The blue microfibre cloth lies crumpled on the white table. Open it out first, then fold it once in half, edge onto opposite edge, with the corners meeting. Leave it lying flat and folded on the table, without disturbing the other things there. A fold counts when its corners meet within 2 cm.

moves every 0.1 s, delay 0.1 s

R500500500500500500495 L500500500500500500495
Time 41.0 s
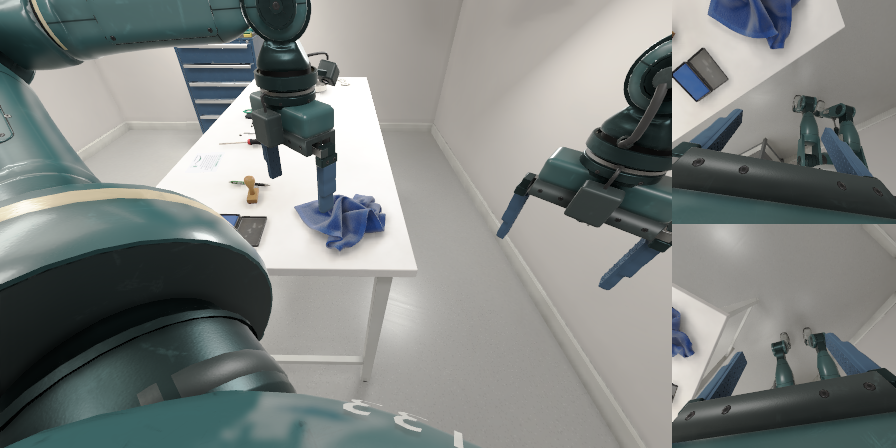C541 R567570311500600500570500429110e598532244 L483560335500600499570500428110e409512324

R499502502502498499500 L501504502501499499500
R497506506505495498488 L503511505503497498487
R495510510507491498500 L506519508505496497500
R494513513509488497492 L508525510506495496491
R493514515511487496500 L508527511506494496500
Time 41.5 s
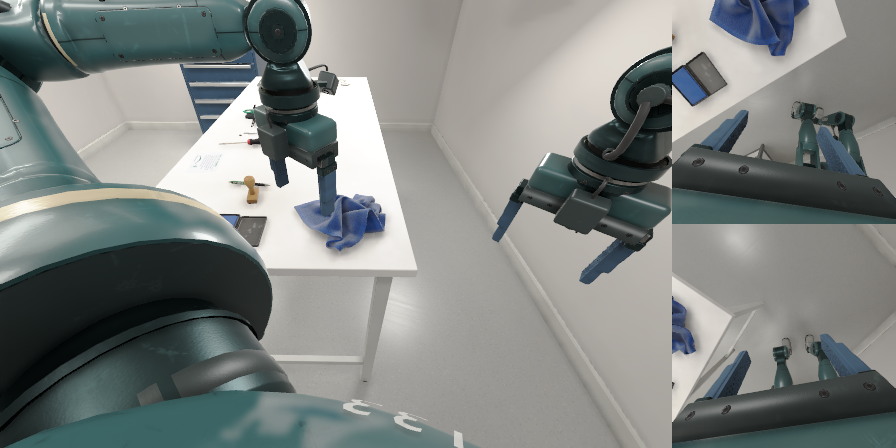C541 R566572313502600506575503434097e598534244 L484564337502600504572501431095e409515325

R492515515512487496492 L508527511507493495491
R493514515512487496500 L508526511507493495500
R493513514511487496493 L508525511507494495491
R493513514511486496500 L507526511506494496500
R492514514512486496492 L507526511507494496492
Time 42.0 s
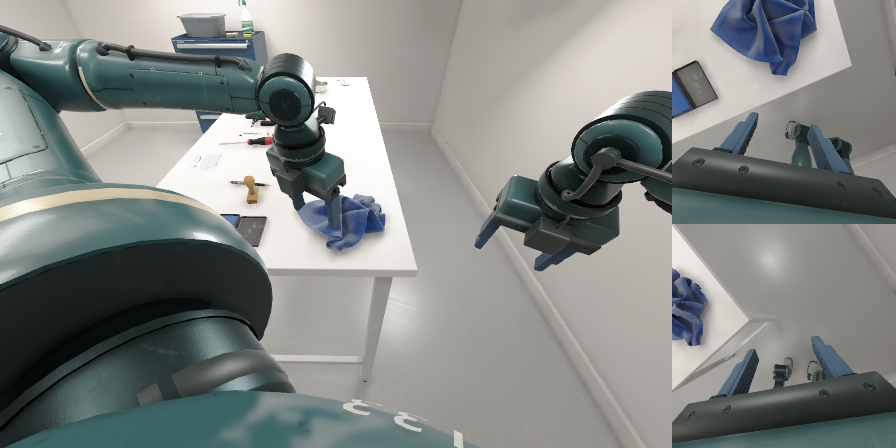C541 R561580322505596529590508458074e599538243 L489580344510598518581503441069e409521327

R492513514512487496500 L508525511507494496500
R492513514511487496493 L508526510507493495492
R492513514511487496500 L507526511506493495500
R492513514512487496492 L507525511506494495491e506518508
R492513514512486496500 L508525512507494495500e507509508
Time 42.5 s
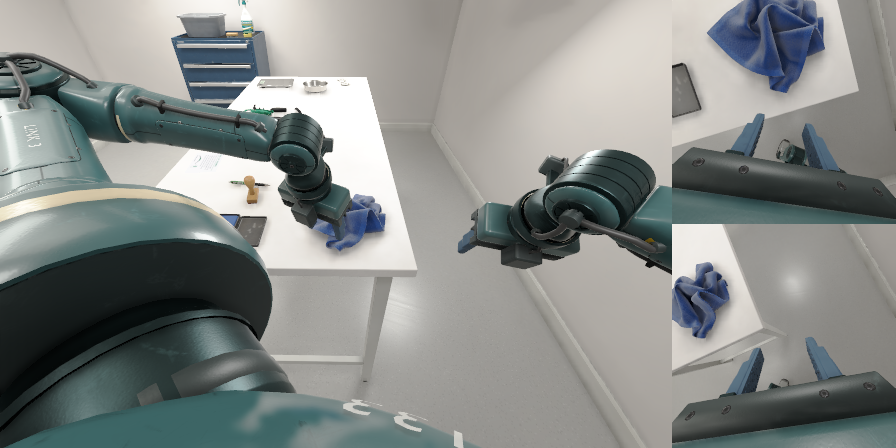C541 R557587329502587549598508482055e601544242 L493594349514594530588502452049e411528332

R492513514511486496492 L507526512507493496491e513499510
R491513513511487496500 L507526512507493496500e517494512
R491512513512487496497 L507526511507494496496
R492511511510489497500 L506523509506495496500
R494509508507492498500 L505517506504496497500
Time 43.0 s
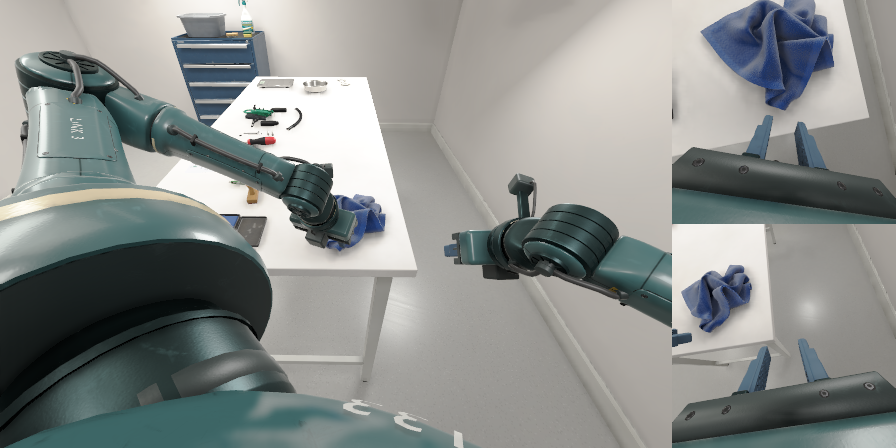C541 R552594336493575566600502508040e601551240 L496608356517588544593501463032e418528337

R497504505504496499500 L503509503502498498500
L501504501
hold
hold
L500501501
L499508504
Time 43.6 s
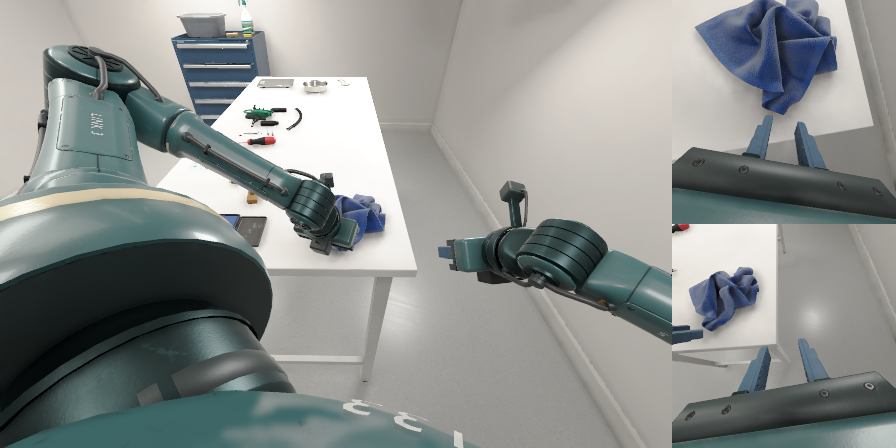C541 R551595338491572569599500513040e601554239 L498611357517587547594500465032e423527340

L500516508
L500519510
L501517509
L501514507
L501511505500500500468
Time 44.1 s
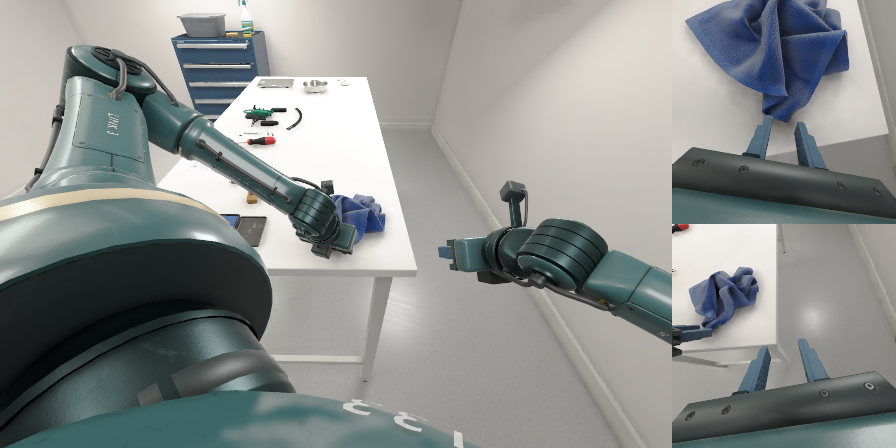C541 R551595338491572569599500513040e601554239 L498618361517587547594500465032e427528342

L501508503
L500505501
L500502500
hold
hold
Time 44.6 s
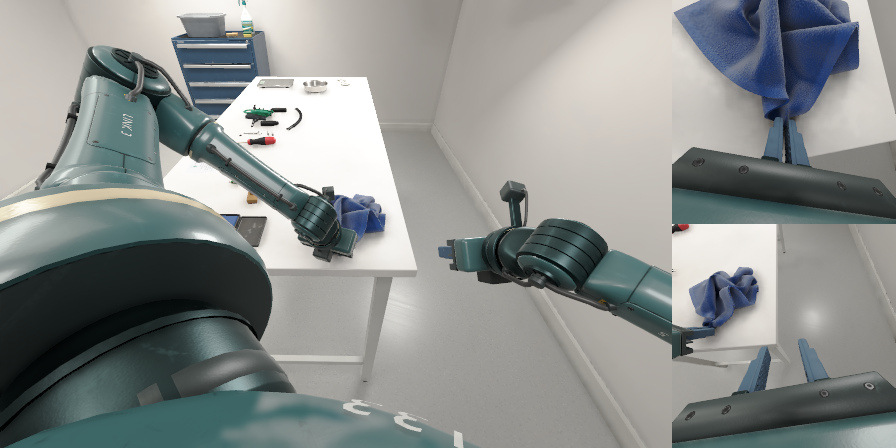C541 R551595338491572569599500513040e601554239 L498622362517587547594500465006e429528344

hold
hold
L508497496500497500500
L516494492500495500500
L522493488500494500500e542482510
L524494487500493500500e552476508
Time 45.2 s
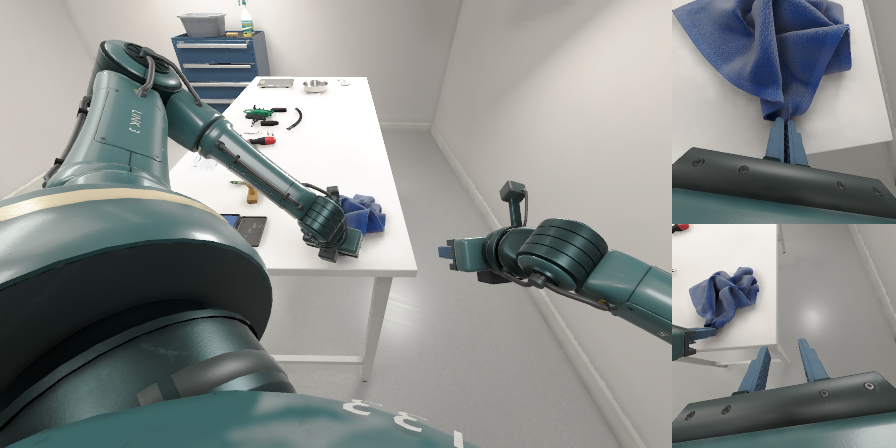C541 R551595338491572569599500513040e601554239 L501621361516586548595500469003e435527346

L524498486499492500500e556480505
L523504487499492500500e548492504
L517506491500494500500
L511507494500496500500
L507508496
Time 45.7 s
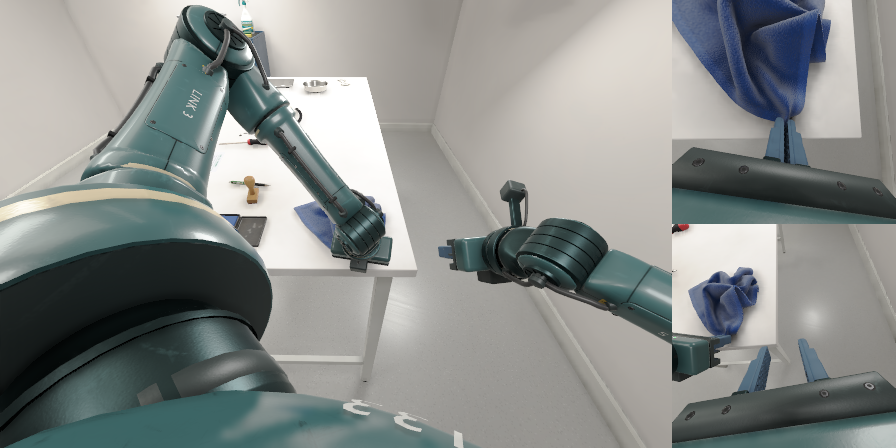C541 R551595338491572569599500513040e601554239 L513621354509587549598500481003e459520349

L504508497
L502506499
hold
hold
L502503499498501499521
L502501499
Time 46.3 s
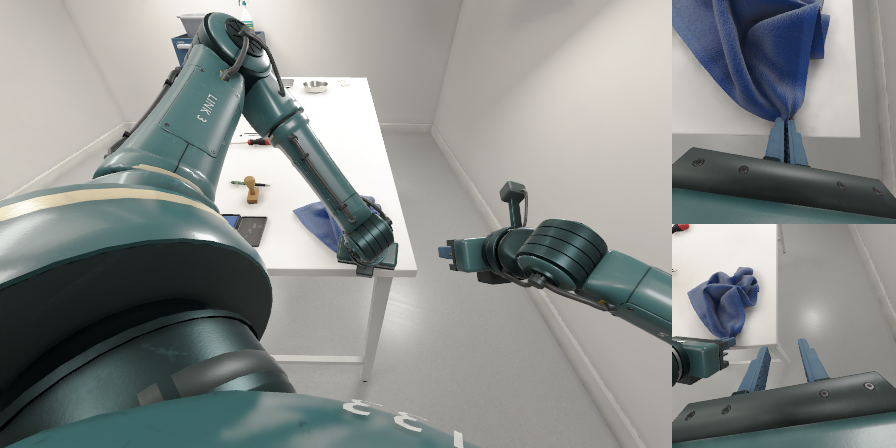C541 R551595338491572569599500513040e602554240 L515622354508586551598501483003e463521349

hold
L503498500500500500511
L499488498500499500500
L497476497499497500504
L492467503498493500500
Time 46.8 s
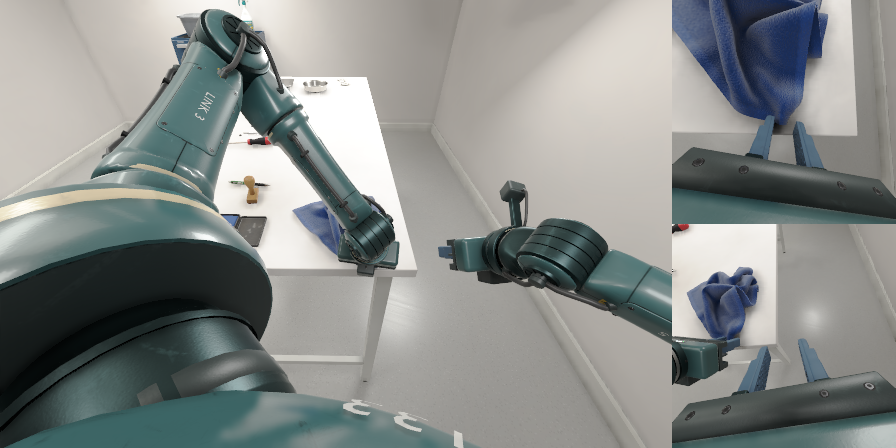C541 R551595338491572569599500513040e601554239 L515620353509587549598500483028e462520348

L486464513498488500503
L479468522498485500500
L476474528499483500503
L475479531499482500500
L476481531499482500500
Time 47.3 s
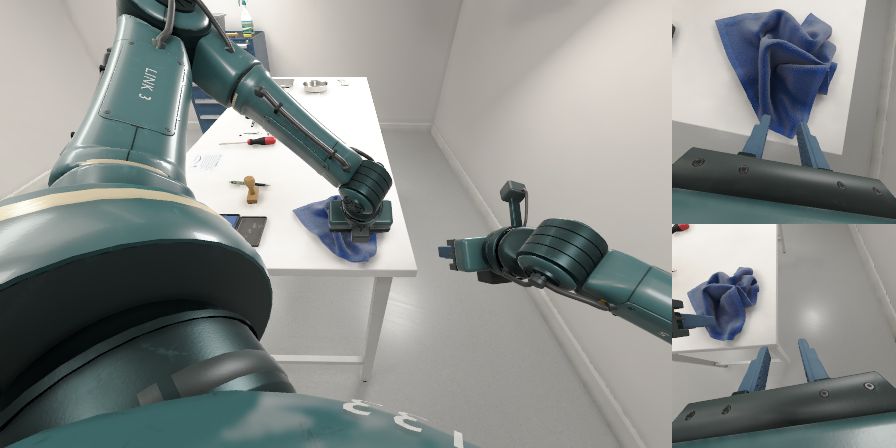C541 R551595338491572569599500513040e601554239 L507604360499588547600499504038e447512344

L475485531499482501500
R498501501500499500500 L475490530500482501500
R491505503500498500500 L476498529500483501500
R481510504500496500500 L476504528500483500503
R469514507501493500500 L475509527501482500500
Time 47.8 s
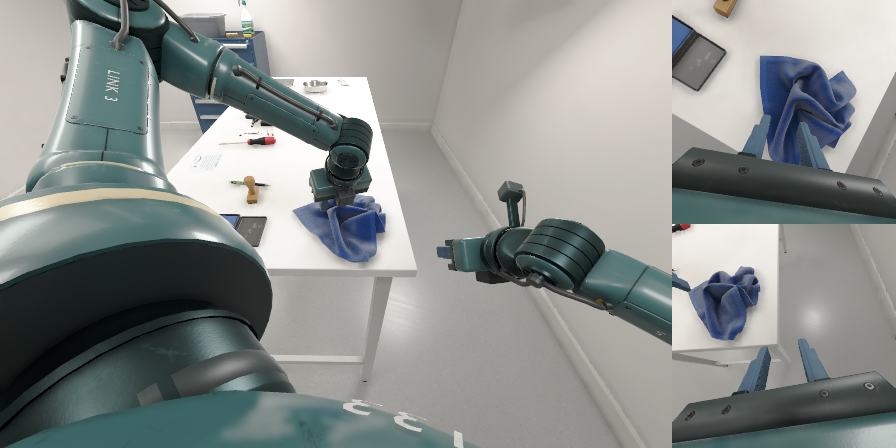C541 R550596338490572569599500514040e601555240 L494597376484589543593500536038e437513342

R462517509502492500497 L475513526501482501500
R458520509502491500500 L476515526501482501500
R458521509501491501500 L477515526501483501500
R459522510501491501500 L477517525501483500500
R461523511501491500500 L478519524501483500500
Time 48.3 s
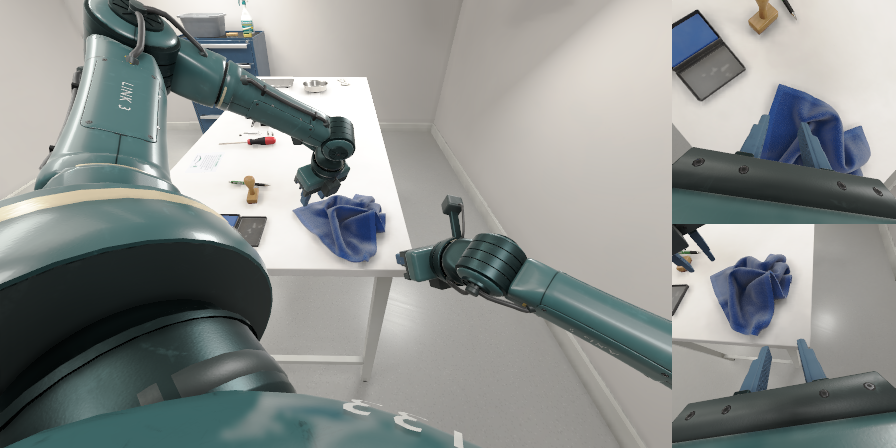C541 R530605343480570568596500528037e591560248 L481604390470589536577500564041e438517344

R471520510501492500500 L483522518500487500500
R481516507500494500500 L490521511500491500500
R492509503500497500500 L495513504
R497503501
R500500500 L500500500
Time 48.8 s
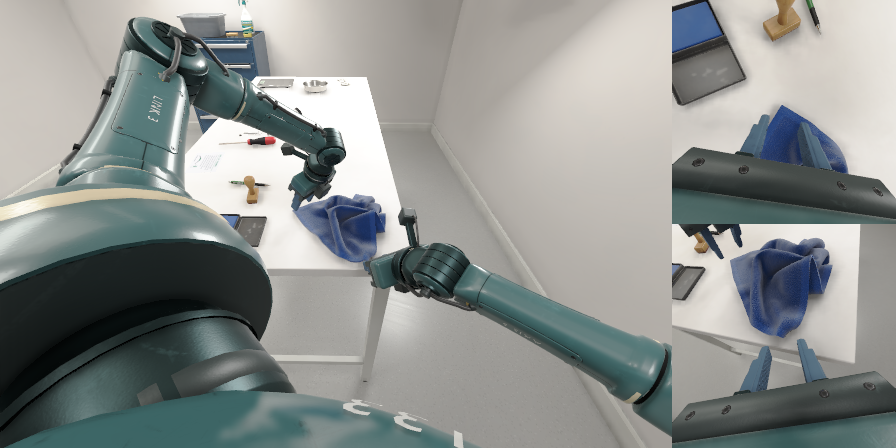C541 R517614347471570566592500540037e582565254 L474613398463588529562500578041e443522347

hold
R499501501500500500497 L500501501500500500497
R496505508502500501500 L498507504
R492510515503500501500 L496513507
R490513518503501501500 L494516509
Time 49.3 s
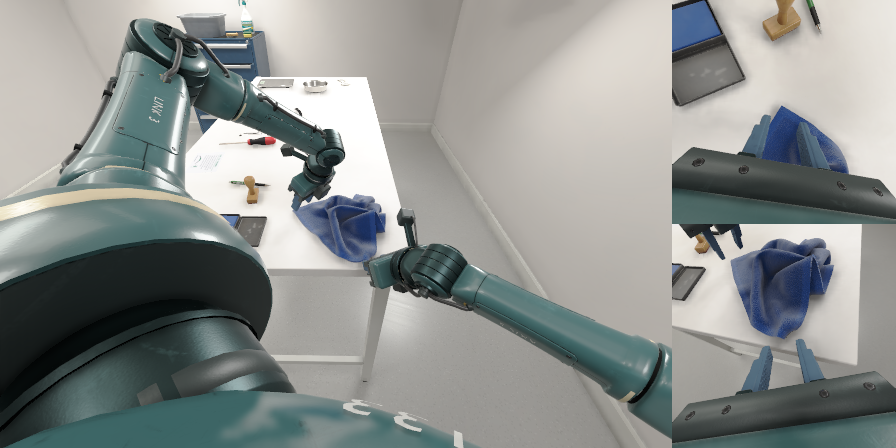C541 R517615347471569566592500540034e580566255 L473614398464588529562500578037e443523347

R491512517503501501500 L494515508
R493510513502501501500 L495513505e511502503
R496509510501501500466 L496511504500500500462e510500502
R498507505500500500500 L498508503e507500501
R500505502 L497508500e502503501
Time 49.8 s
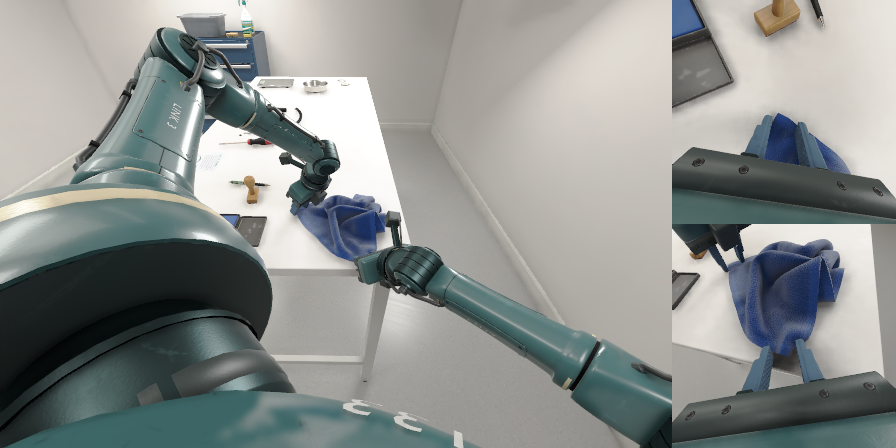C541 R512621356471565570592500539029e571569258 L471621402464588529562500578029e447525349

hold
R504505503
hold
hold
hold
R506495503499502499500 L503498502499503501500
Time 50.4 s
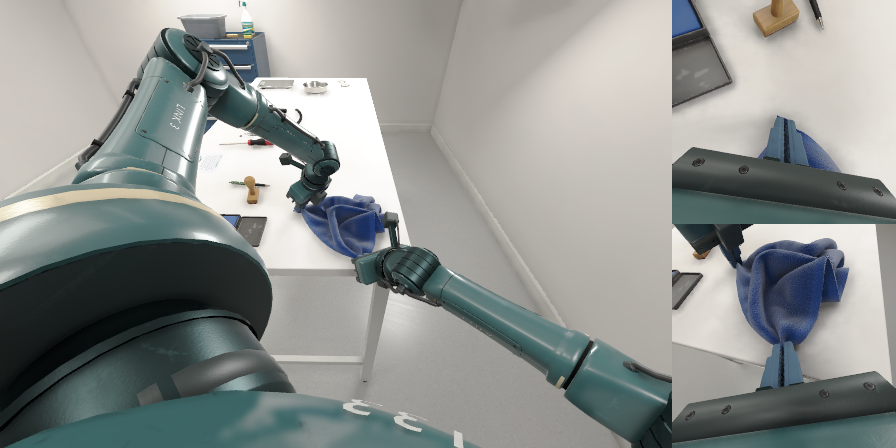C541 R511621356469565570592501540004e571570259 L471621403464588530562499578003e448525349

R509484502499503499500e507494500 L509486505500506502500
R507467501499503499500e510486500 L516470509502510502500
R509457499499503499500 L521457509503513502500
R509454499499503500500 L523453510503514503500
R509456499499504500500 L523455511503513503500
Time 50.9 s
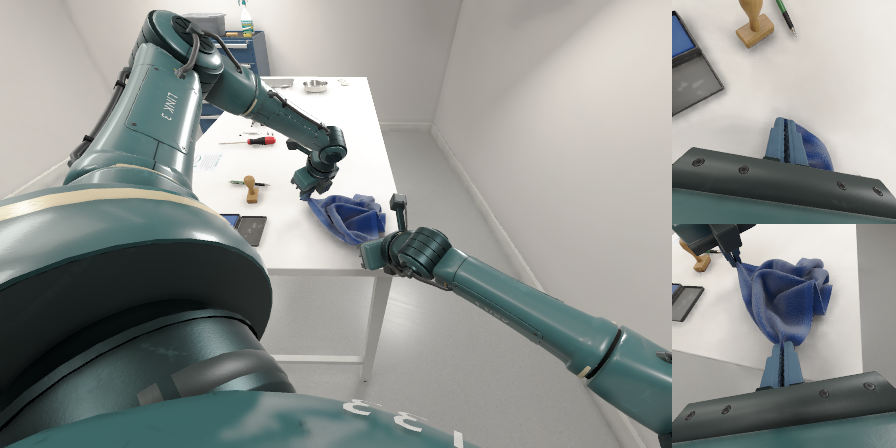C541 R514612356473566570593500536004e575564258 L475613405465587535570499571003e448519347

R510456499499504500500 L525455511504514503500
R511456499499504500500 L526456510504514503500
R512457500499504500500 L529457510505514503500
R513459500499505499500 L532458510505514502500
R515460500499505499500 L533459510506514502500
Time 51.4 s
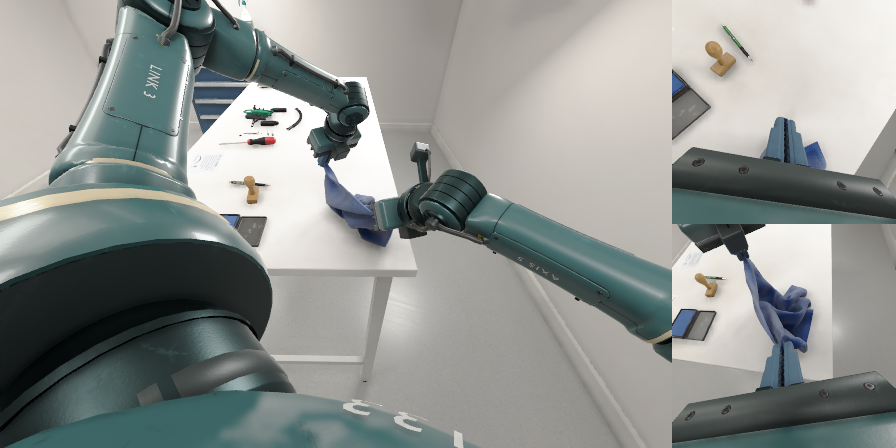C541 R520586355478568570596500529004e580551259 L490587411472582550587500550003e450510344

R515460500499505500500e504480499 L533461509506514502500
R515461500499505500500e502481499 L535461509506514502500e506494497
R515462500499506500500e502480498 L535461509506514502500
R516461501499506500500e501478498 L535462509506514502500
R518462501499506500500 L537462508506514501500
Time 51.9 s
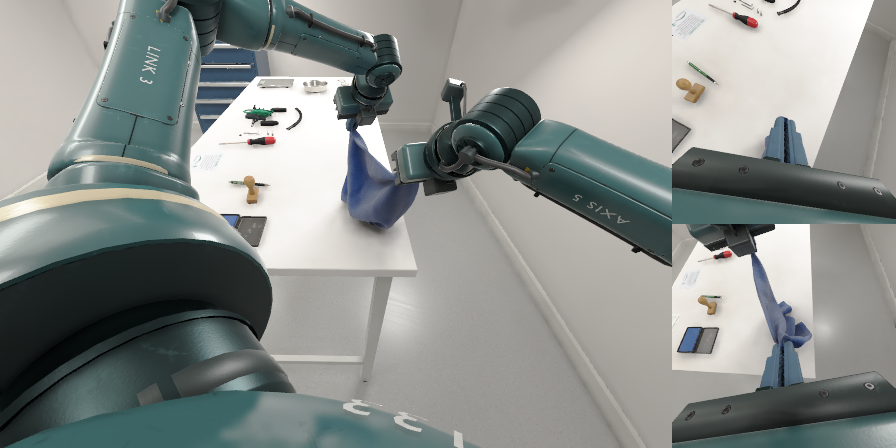C541 R527567355484569570598500522004e582539258 L506567415482576563596499529003e456505342

R519462500499506500500 L540462508506514501500e513498500
R520466500499506500500 L540465507507515501500e513501501
R522469501500505500500 L541469507507515500500e516499499
R524470501500505500500 L545470505507516500500e519498497
R525472501500505499500 L546472504507516500500e520500498
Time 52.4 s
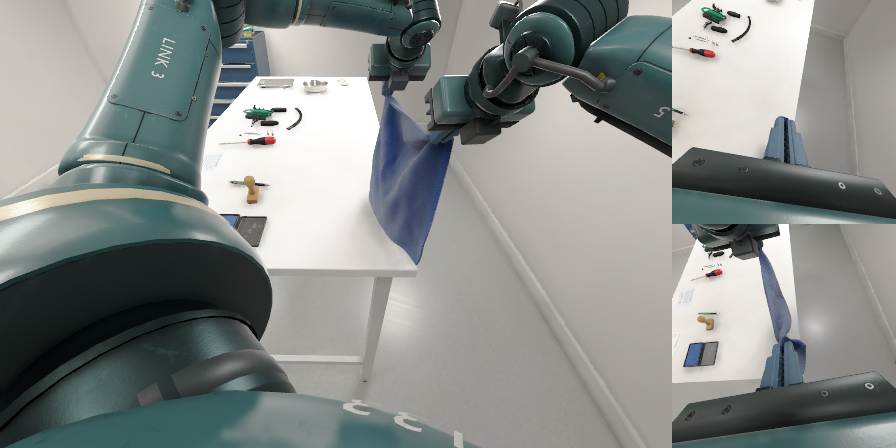C541 R537548356491571570599501512004e582529256 L527548419498568573600500503003e464503341

R524474501500505500500 L544474504507516499500e517506502
R519480501500504500500 L535479504505512499500e514507502
R513486500500503500500 L524486503504509500500e511506502
R507493500 L513493502
hold
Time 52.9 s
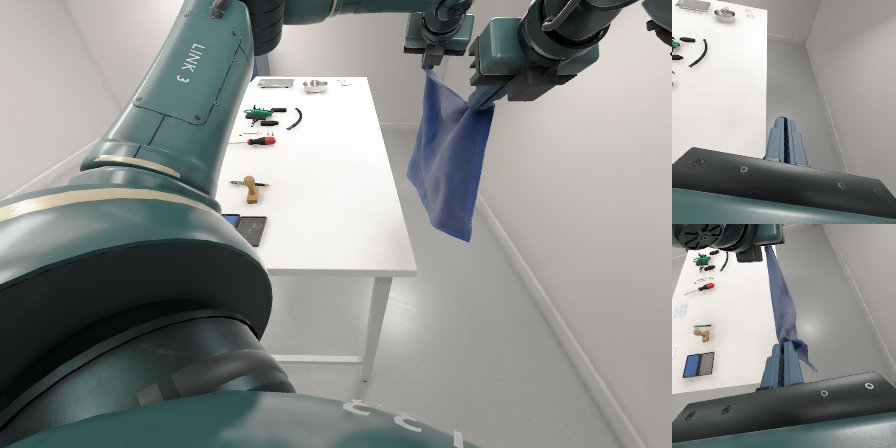C541 R548535356497571571600500504004e582522255 L549534421518560578597500477003e473505341

R500500500500501500500
hold
hold
hold
hold
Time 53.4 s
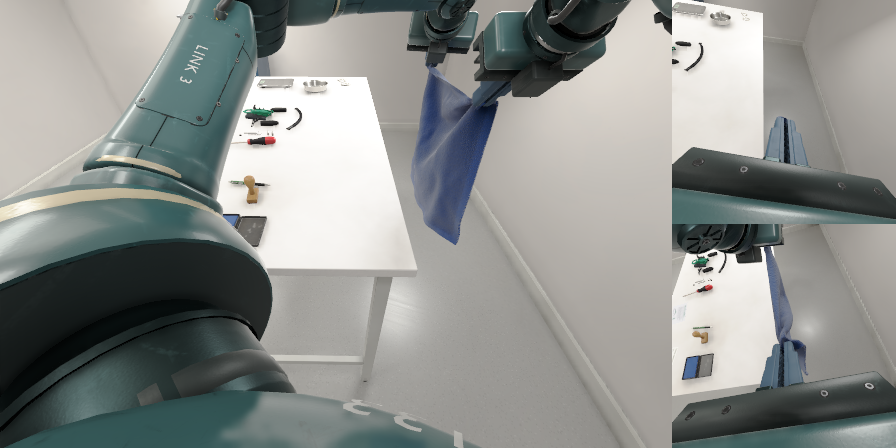C541 R549534356498571571600500503004e582522254 L550534421519559578597500476003e474505341

hold
hold
L500500500
hold
hold
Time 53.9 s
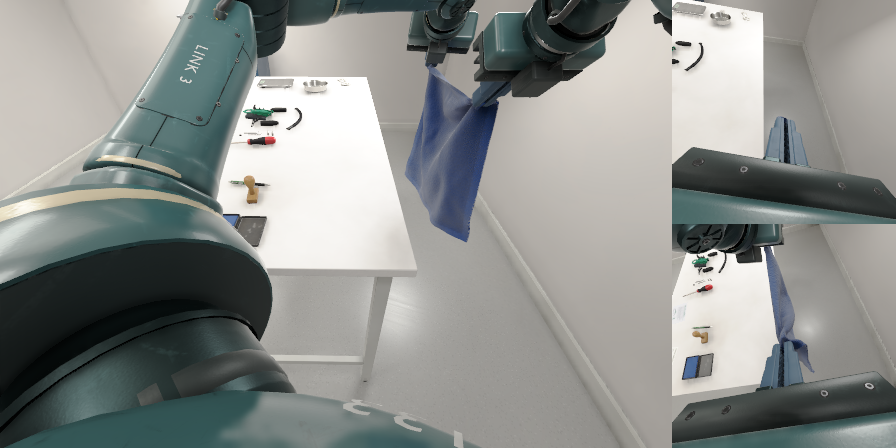C541 R549534356498571571600500503004e582522254 L550534421519559578597500476003e474505341

hold
hold
hold
hold
hold
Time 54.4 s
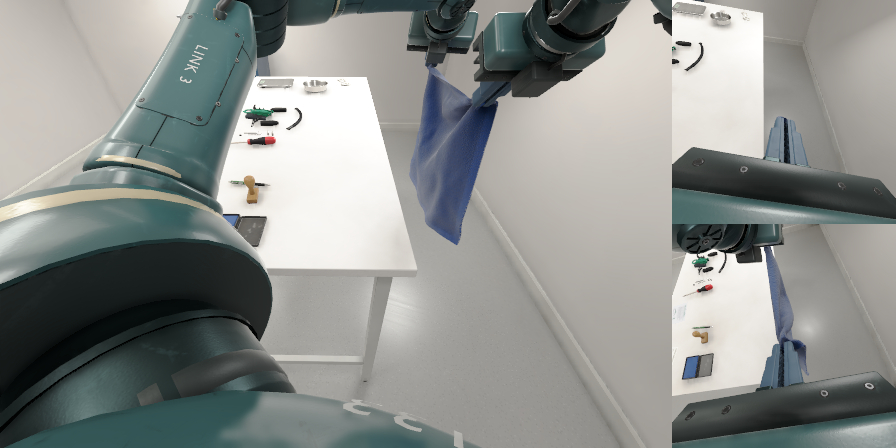C541 R549534356498571571600500503004e582522254 L550534421519559578597500476003e474505341

hold
hold
hold
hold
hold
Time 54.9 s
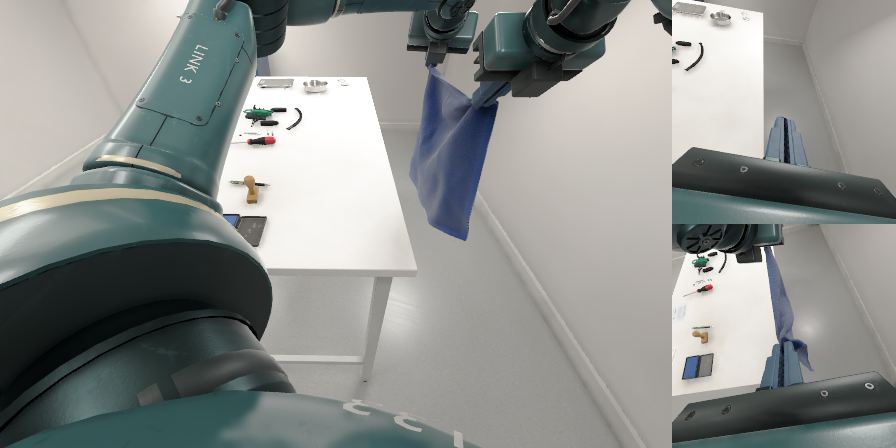C541 R549534356498571571600500503004e582522254 L550534421519559578597500476003e474505341

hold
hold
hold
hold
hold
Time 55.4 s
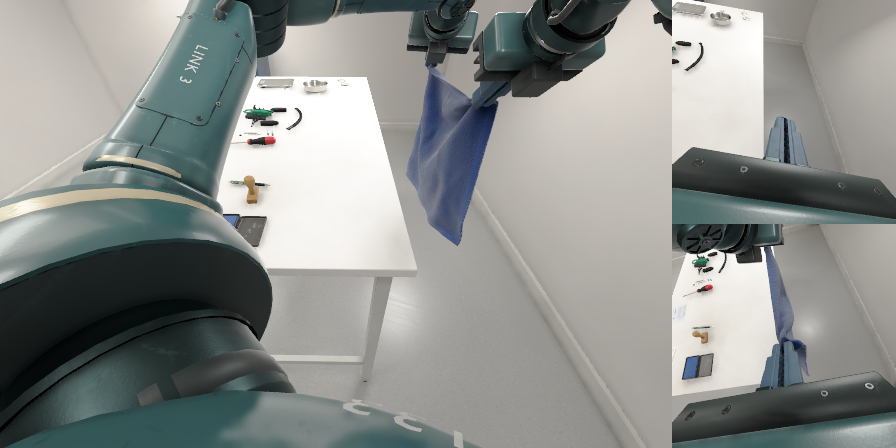C541 R549534356498571571600500503004e582522254 L550534421519559578597500476003e474505341

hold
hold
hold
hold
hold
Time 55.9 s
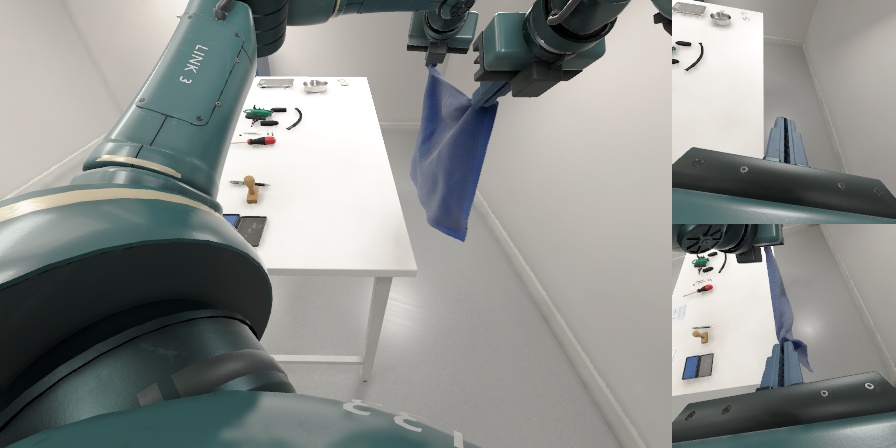C541 R549534356498571571600500503004e582522254 L550534421519559578597500476003e474505341

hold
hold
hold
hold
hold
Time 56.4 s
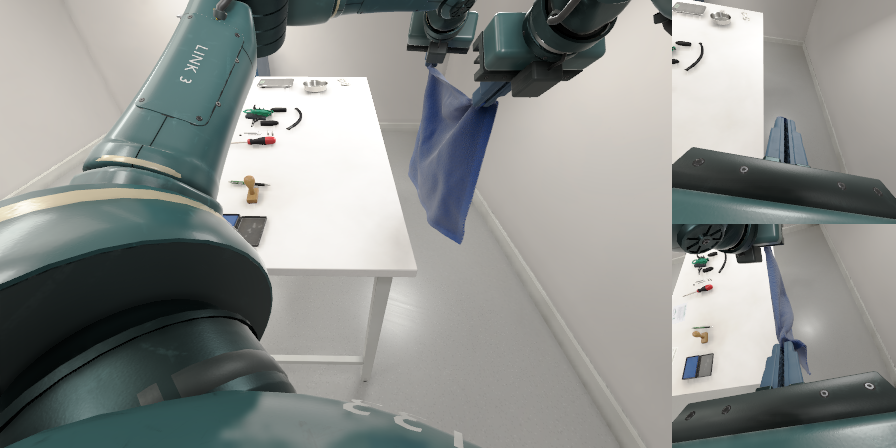C541 R549534356498571571600500503004e582522254 L550534421519559578597500476003e474505341

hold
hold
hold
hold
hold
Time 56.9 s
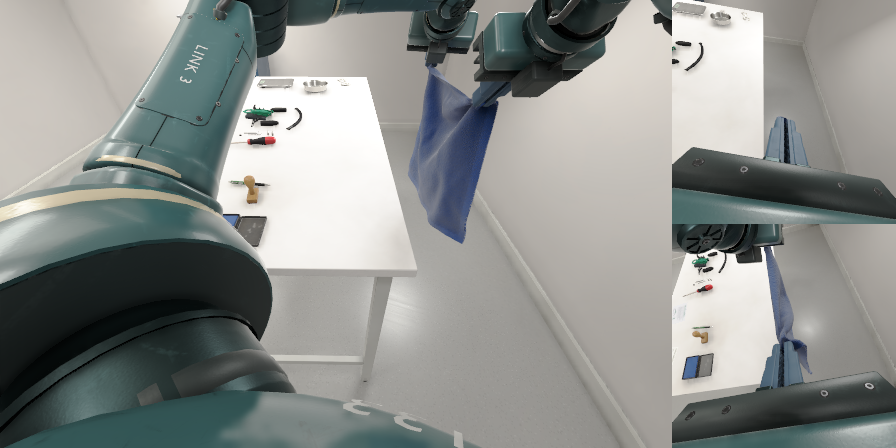C541 R549534356498571571600500503004e582522254 L550534421519559578597500476003e474505341

R498511500501499500500 L498511500499500500500
R496523500 L496524500498499500500
R494537500502498500500 L494538501496498501500
R491545500503497500500 L492545501495497501500
R488548499503496500500 L488548501494496501500
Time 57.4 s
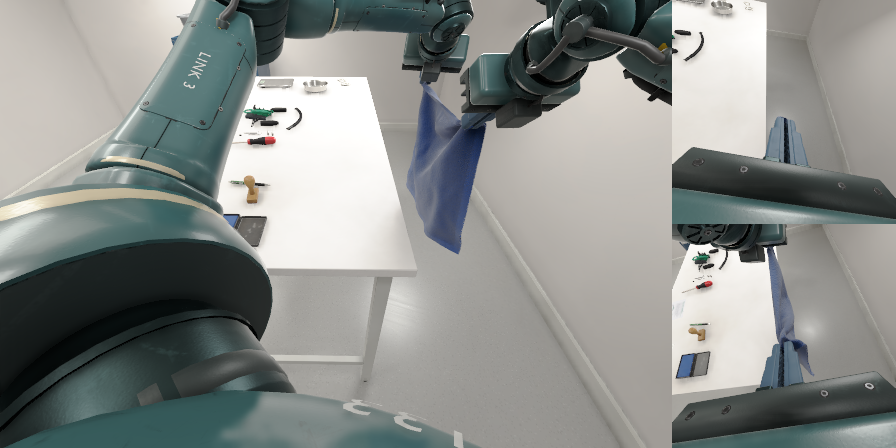C541 R547545356496569572600500506004e585527254 L548545421517562576598500478003e473507342

R484546499503495500500 L484547501494495501500
R478544500504494501500 L478545501494494501500
R474542500505493501500e500532501 L473543500495494500500e494507505
R470540499505493501500 L470541500495494500500e483513507
R468538499505493501500 L468539500494493500500e480518509
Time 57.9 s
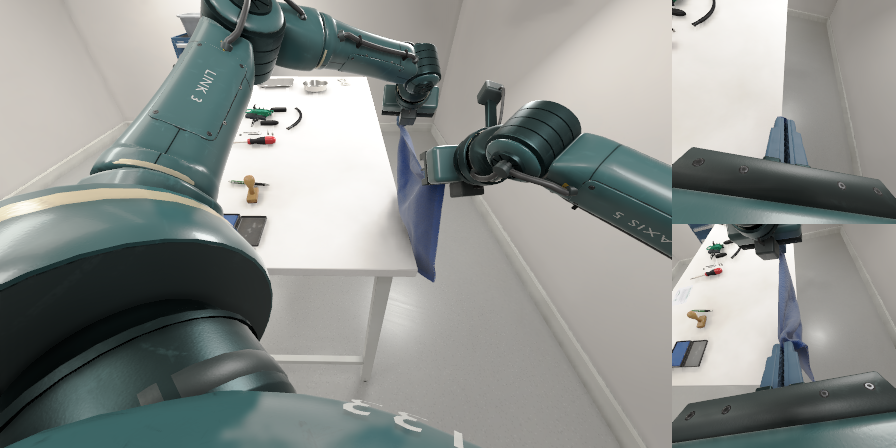C541 R536569356488563577599500516004e588542254 L537569422509570571599500488003e470513346

R467537500506493501500 L466540501494493500500e482516507
R467537499506492501500 L466540501495493500500e485513505
R468536499506492502500 L467539501495493500500e489509503
R466536499505492502500 L466539500494493500500e492506502
R467536499505493501500 L467537500494493500500e493507502
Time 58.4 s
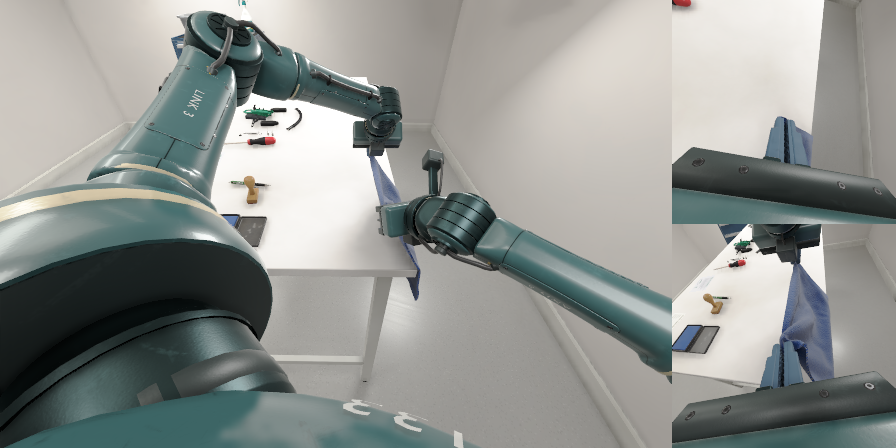C541 R519588356476554580596501528004e584557255 L520590422500577564600499501003e461521349

R470533499505493501500 L469534501495493501500e496507502
R473529498505494501500 L472531501496494501500e498507502
R477525499504495501500 L475527500497495500500e496507502
R478521499503495501500 L476524500497495499500e494506501
R478520499503495502500 L477523500497496500500e497505501
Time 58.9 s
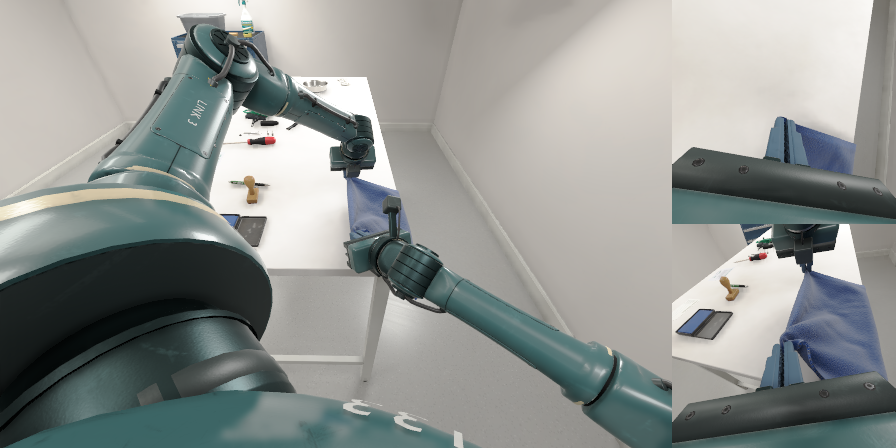C541 R505604356466547582592500538003e575571255 L505607422494582558599500511003e458524350

R478520499503495502500 L477523501497496500500e502503501
R478519499503495501500 L477523501497496500500e506500500
R480516499503496501500 L480520500497497500500e509498500
R484514499503497501500 L483516500498497500500e510498500
R491508499 L491508500e508498500
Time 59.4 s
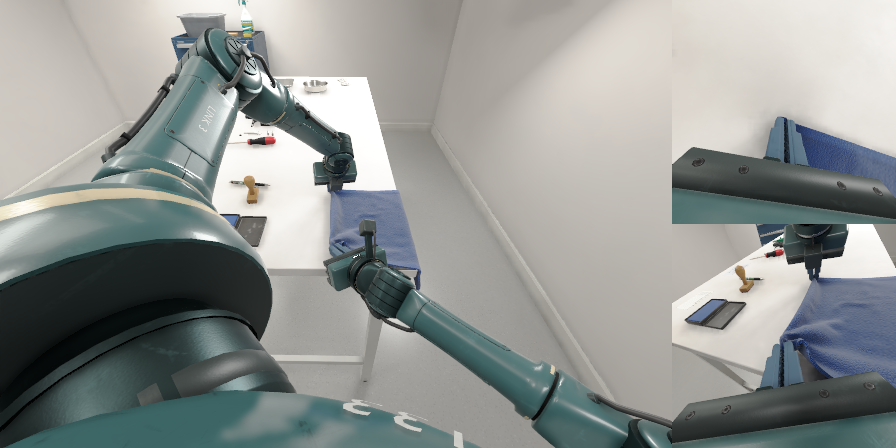C541 R495613356460542581590500544003e567580255 L494618422491584553599500517003e459525350

R498503499500499500500 Le503498499
hold
L500500500
hold
R500500500
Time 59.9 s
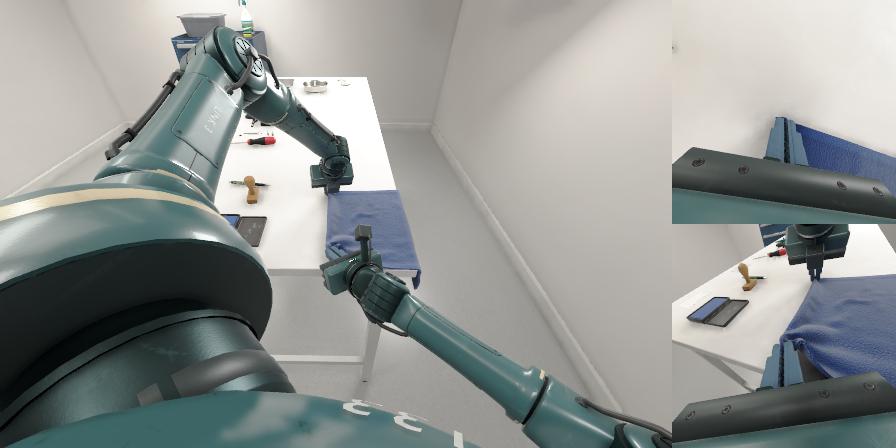C541 R493615356458541581589500546003e565582254 L492620422490585552598500518003e461524350

hold
hold
hold
hold
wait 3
R501501499500499500522
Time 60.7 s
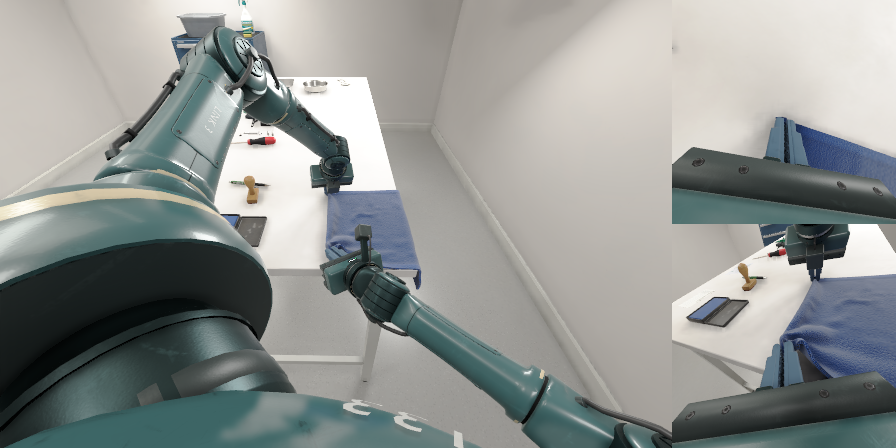C541 R493615356458541581589500546003e565582254 L492620422490585552598500518003e461525350

R502503499
hold
R501500500500500500509
R503490494
R508480488500500500504
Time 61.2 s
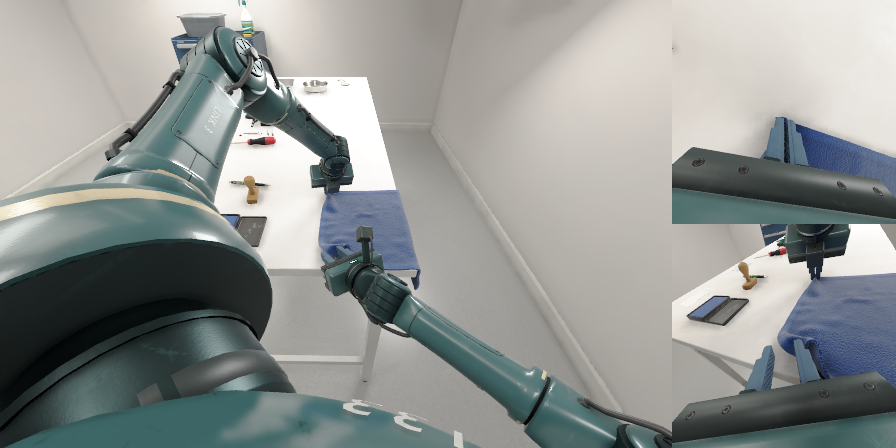C541 R493615355458541581589500546028e565582254 L492620423490585552598500518003e461525350

R517474482497500499500
R527474480494500497505
R538480481491500495500
R545489485489500494504e537457495
R550496489487501494500e531456494
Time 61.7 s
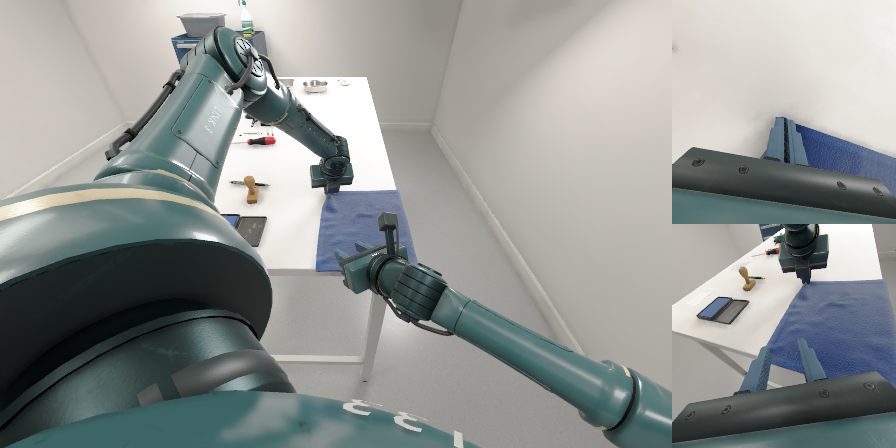C541 R504604346459548578589500546037e581570252 L492620423490585552598500518003e461525350

R550501493486501494500e524457494
R551505497487501494500e517463495
R548509500488502494503e511475495
R540509501490502495500e506485497
R526507500493501497500e502491500
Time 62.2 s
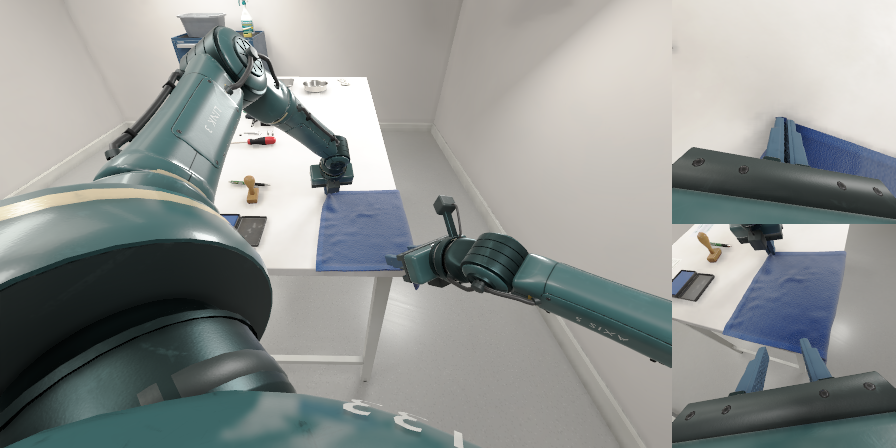C541 R530605343468569565590500545044e593551249 L492620422490585552598500518003e461525350

R514504500496501498500e501495500
Re500499500
hold
hold
L499499500500500500525
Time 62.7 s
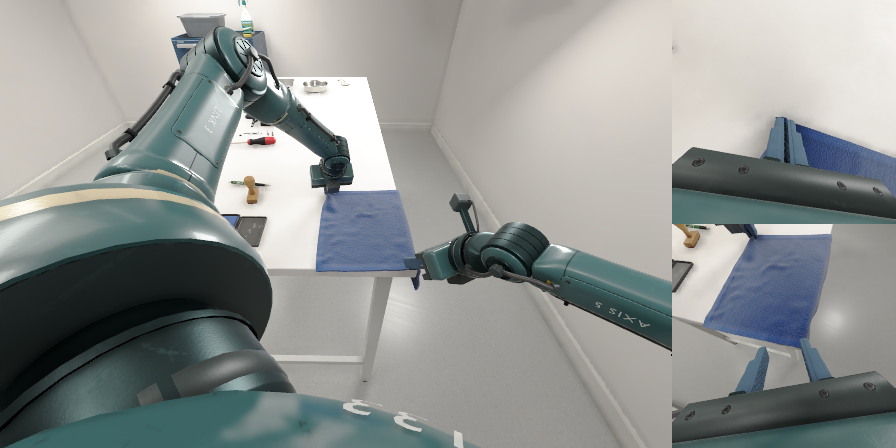C541 R537607343471574560590500543044e594549249 L492620423490585552598500518003e461525350

L498498500
R500500500 L498498500
L499497500500500500510
L501490497499501500500
L502481491498503500500
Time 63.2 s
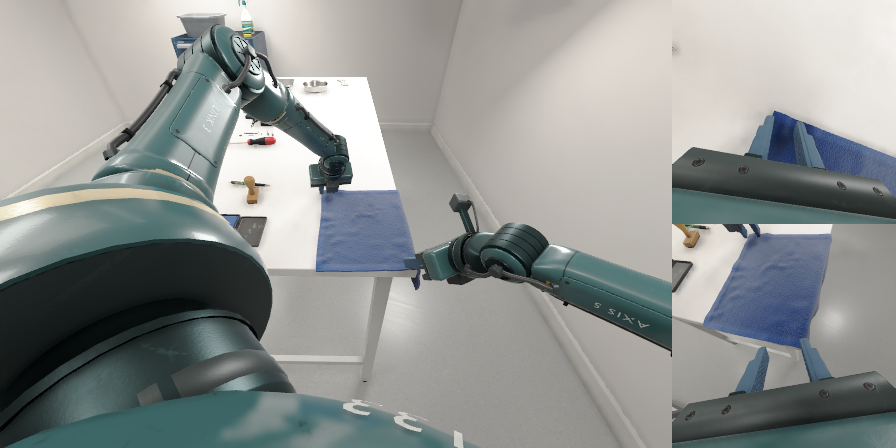C541 R537607343471574560590500543044e594549249 L491619423490585552598500518029e460524350

L504477480497508499500
L505480469497512499500
L507489461496514500500
L508498458495515500500
L507505459495515500500e485491493
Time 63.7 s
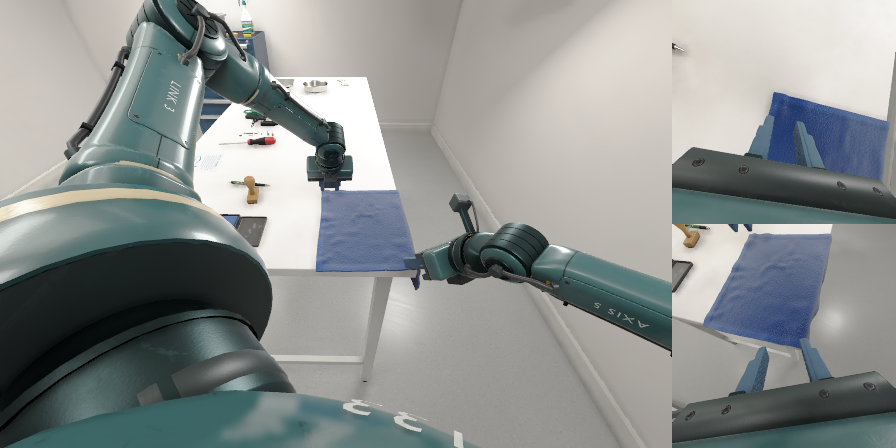C541 R537607343471574560590500543044e594549249 L493610410499587549600500503029e450515346

L506510463496513500500e490494495
L503517472497510500500
L501523481498507500500
L499525488499504500500
L498520493500503500500
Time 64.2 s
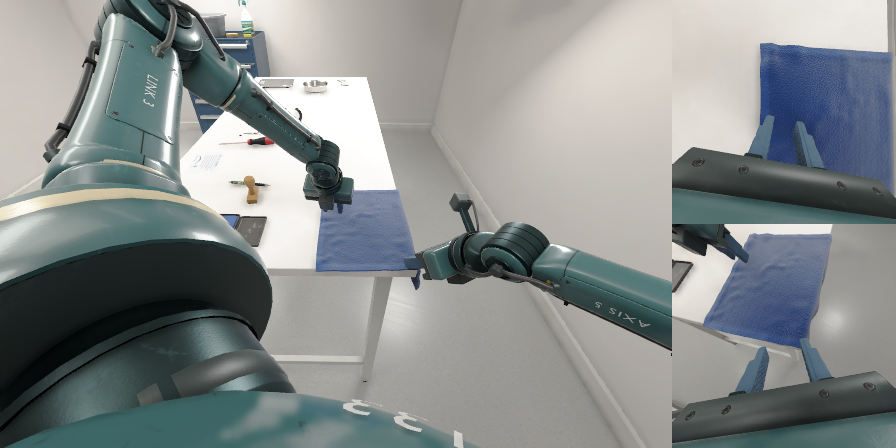C541 R537607343471574560590500543044e594549249 L496616394508590543598500481029e445514345

L490512498
L481504501
L472503503
L469503505
L468503505
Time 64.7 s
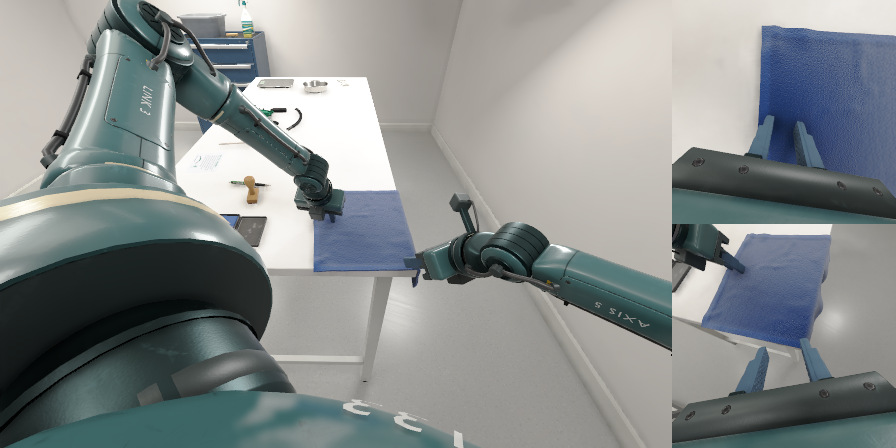C541 R537607343471574561590500543044e594549249 L489621393510590543598499478029e439517344

L467503505e483499493
L468503505e485498493
L468504505
L472503505
L477501504
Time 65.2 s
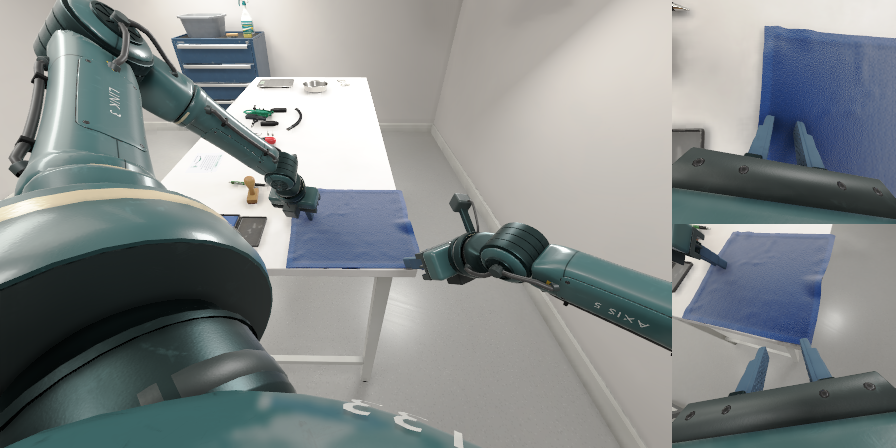C541 R537607343471574560590500543044e593549249 L474621395510590543598499478029e429517340

L486490503499501501500
L493477499500504501506
L496467486502507500500
L494467470503510499512
L491474458505512498500
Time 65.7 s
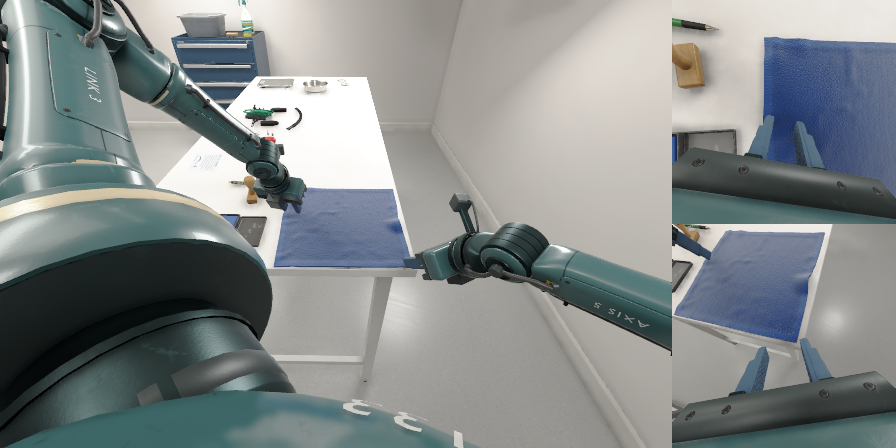C542 R537607343471574560590500543044e593549249 L468615395511590543597500475029e427507335

L490485451506513498513
L490496448506513497500
R500501501 L490503449506512497500
R499506506500502500500 L490511451505510496500
R497512513501504500500 L491517454505509497500
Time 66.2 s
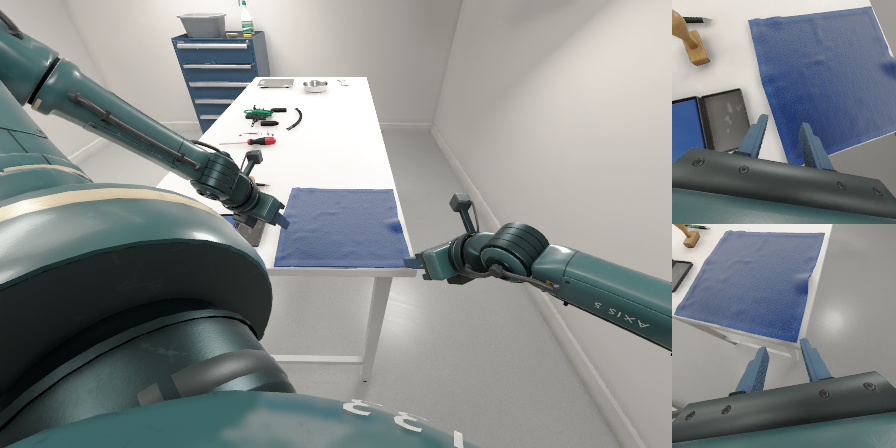C541 R537607344471574560590500543044e594549249 L462606369526584548588500452044e407504315

R496515516501504500500 L493517462504508497500e476521475
R497515517501504501500 L495513471503506498500
R498510511501503501500 L496507484
R499505504 L498503494501501500500
L499501499500500500500
